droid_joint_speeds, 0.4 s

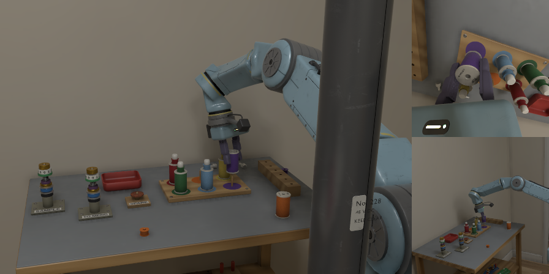R joints 3 63 20 50 -54 101 -46, 707 30 891, -22 -13 -97, -49 87 0, 32. Torso joints 495. Base. Camera -416 413 1297, 92 -27 -28, -28 -96 0

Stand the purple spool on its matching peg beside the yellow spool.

[0.00, 0.05, 0.00, 0.00, 0.02, -0.07, 0.04, 0.64, 0.000, 0.000, 0.000, 0.000]
